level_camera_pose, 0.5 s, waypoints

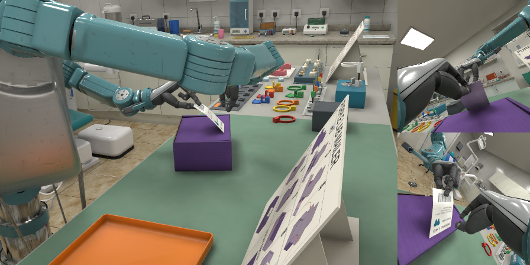R 63 306 1059, -15 94 30, -44 -34 83, 4, tips 15 33 124, 16 60 125, 6 44 74. L -20 298 1056, 82 45 -35, -52 84 -14, 0, tips 16 -40 123, 17 -51 125, 6 -45 63. Base. Camera 1300, -2 34 94, 100 5 0
R516576515485594530456466583004t500500500i500500500m500500500 L495574514582545465448584486000t500500500i500500500m500500500 B500500500

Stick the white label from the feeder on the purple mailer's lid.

R508585515484594530456466583004i500501501 L490585514583544465449585486000t503491497i502510496
